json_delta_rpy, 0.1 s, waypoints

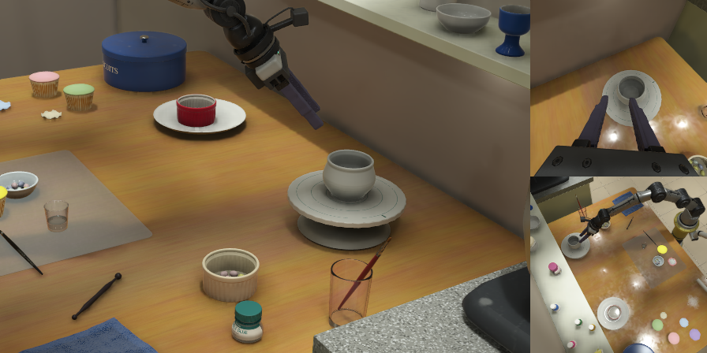R 735 70 950, 65 3 -76, -13 -98 -15, 38. Camera 374 -1234 1489, 19 88 -44, 98 -19 4

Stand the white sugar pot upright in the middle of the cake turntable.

{"arm": {"position": {"x": -9.3, "y": -0.1, "z": 9.9}, "rotation": {"roll": 0.3, "pitch": 0.4, "yaw": 0.5}}}
